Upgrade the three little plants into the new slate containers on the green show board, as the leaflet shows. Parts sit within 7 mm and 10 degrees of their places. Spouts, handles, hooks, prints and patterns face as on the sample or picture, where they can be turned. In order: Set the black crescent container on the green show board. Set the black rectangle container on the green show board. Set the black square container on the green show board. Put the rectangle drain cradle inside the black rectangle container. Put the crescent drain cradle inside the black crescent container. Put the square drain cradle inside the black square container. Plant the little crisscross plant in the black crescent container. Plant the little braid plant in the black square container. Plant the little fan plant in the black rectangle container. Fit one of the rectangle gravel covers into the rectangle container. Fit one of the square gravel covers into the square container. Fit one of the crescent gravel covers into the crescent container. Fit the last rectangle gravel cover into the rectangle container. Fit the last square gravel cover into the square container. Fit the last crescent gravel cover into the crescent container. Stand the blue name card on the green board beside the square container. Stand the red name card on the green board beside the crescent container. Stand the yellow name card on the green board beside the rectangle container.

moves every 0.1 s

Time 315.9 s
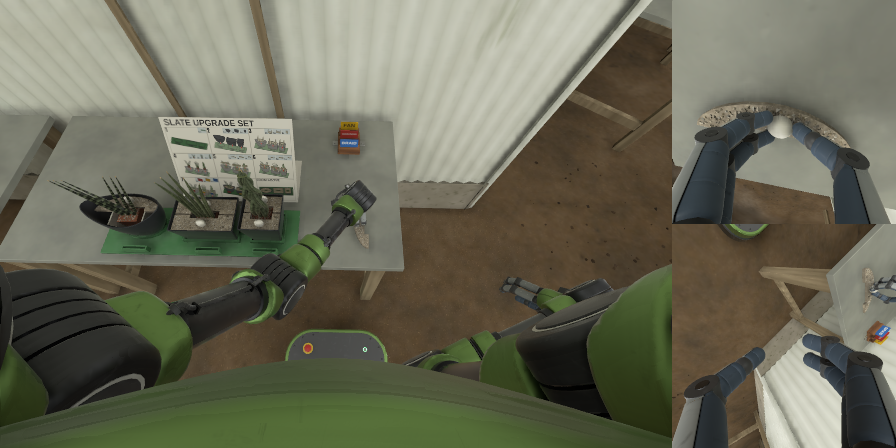C565 R619695291472585545425451545041t500470645i512528647m488529647e543656240 L521730366511599494491507599018t500517645i512480646m488484647e470646284

Lm500511496
L499498499
L498493499t500490497i500509498m500508498
L496486498t500491497i500508498m500507498
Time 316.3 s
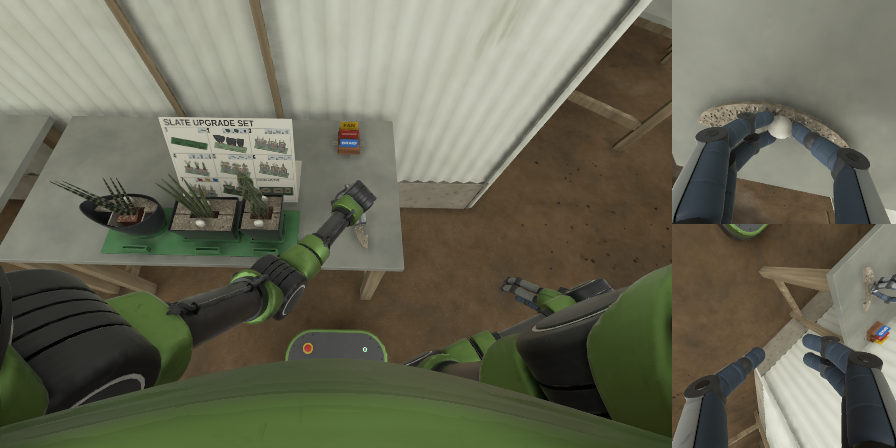C565 R619695291472585545425451545041t500470645i512528647m488529647e543656240 L521730366511599494491507599016t500516645i512481646m488485646e470646284

L492477496500498500500t500492498i500507498
L482469488499495500500t500492497
L470461478499492500500t500491497i500508498
L458457467498489499500t500490496i500509497m500508497
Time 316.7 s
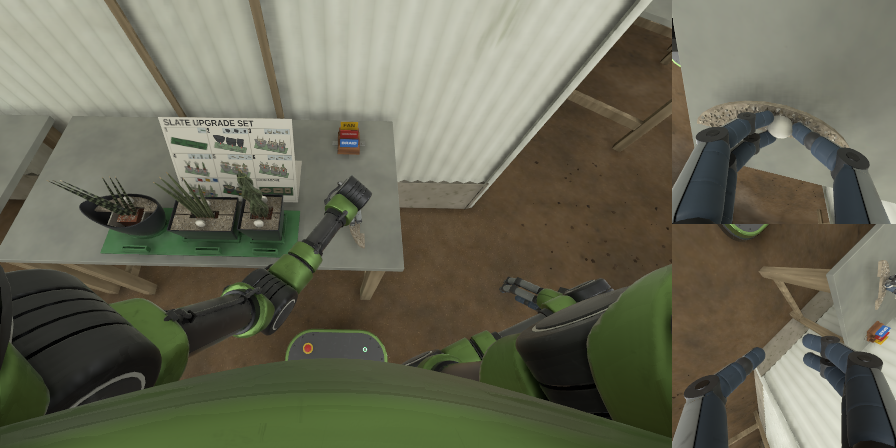C565 R619695291472585545425451545041t500470645i512528647m488529647e543656240 L514719361511599494485508599016t500516645i512481646m488485647e465650277

L450455461498488499500t500488495i500510496m500510496
L446456457497487498500
L444457456497486498500i500510497
L444458455497485499500
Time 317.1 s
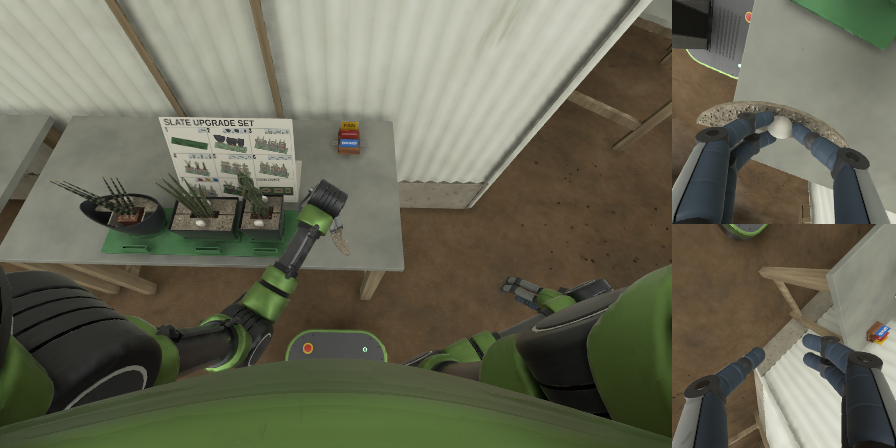C565 R619695291472585545425451545041t500470645i512528647m488529647e543656240 L499706349514599493472510596016t500516645i512481646m488485646e453655261

L443459455497484499500
L442461454496483499500
L441462454496482499500
L439464456496481500500
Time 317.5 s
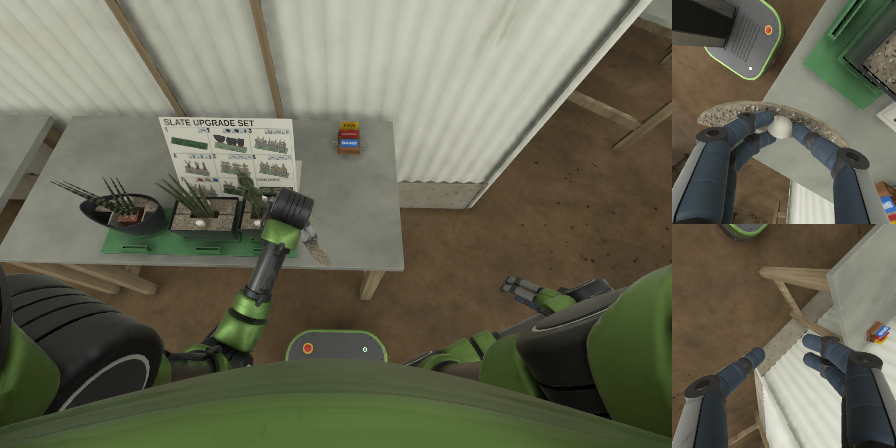C565 R619695291472585545425451545041t500470645i512528647m488529647e544656240 L477691333518598493452515587016t500516645i512481646m488485646e445657246

L437465459496480501500
L433469463495478501500
L429473468495477502500
L425478475495475503500
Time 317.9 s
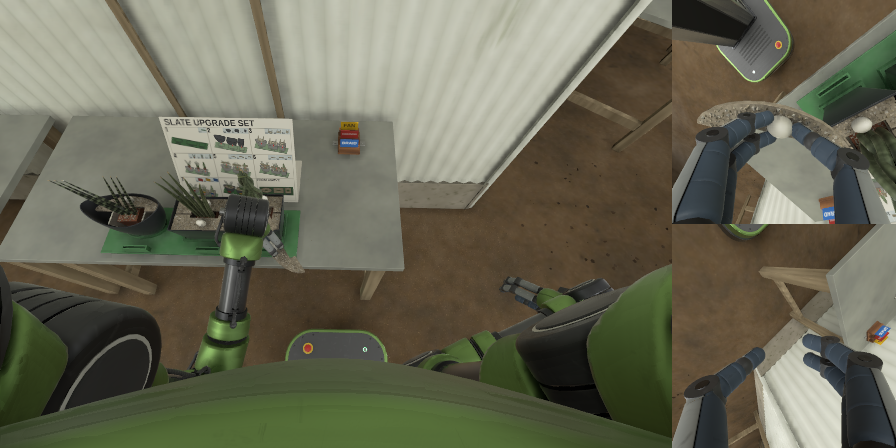C565 R619695292472585545425451545041t500470645i512528647m488529647e544656240 L455681321519598493432518571016t500516645i512481646m488485646e443656234

L422483481495474504500
L420488486495473505500
L419492487495474504500
L418496486497474504500
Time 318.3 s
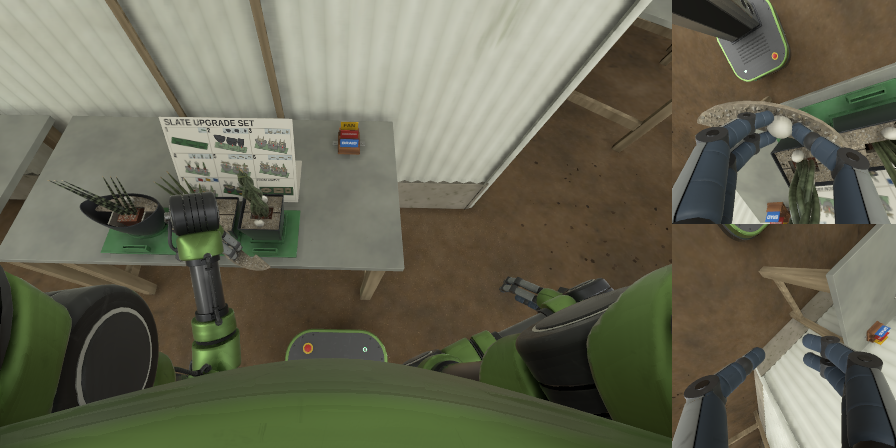C565 R619695292472585545425451545041t500470645i512528647m488529647e544656240 L432677317518598494415518549016t500516645i512481646m488485646e447656234

L418500483499475504500
L419502479501475505500
L420504475502476505500
L421506471504476506500
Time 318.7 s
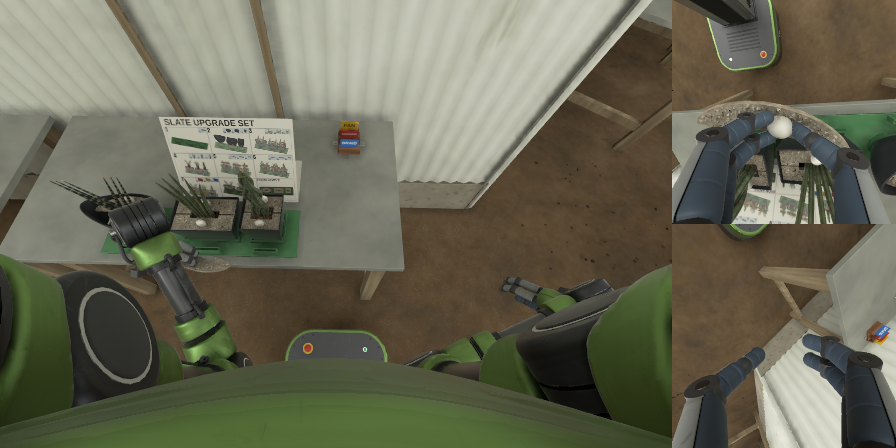C565 R619695291472585545425451545041t500470645i512528647m488529647e544656240 L402678309515599499403515520016t500516645i512481646m488485646e451656239

L422507468505476506500
L427507469505478506500
L435506471505481505500
L449505477504485504500
